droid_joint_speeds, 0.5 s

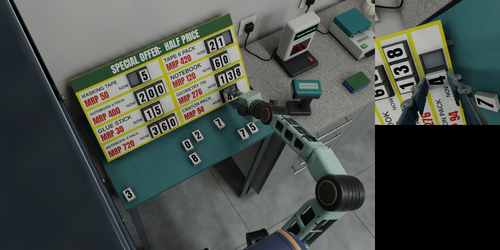R joints 82 25 73 112 -2 14 60, 621 -118 90, 75 14 -64, -63 -12 -77, 41. Torso joints 177. Base. Camera -84 331 1334, 45 -17 -87, -33 -94 2

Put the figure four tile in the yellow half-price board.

[-0.16, 0.01, -0.15, -0.03, -0.02, -0.05, 0.04, 0.63, 0.000, 0.000, 0.000, 0.000]
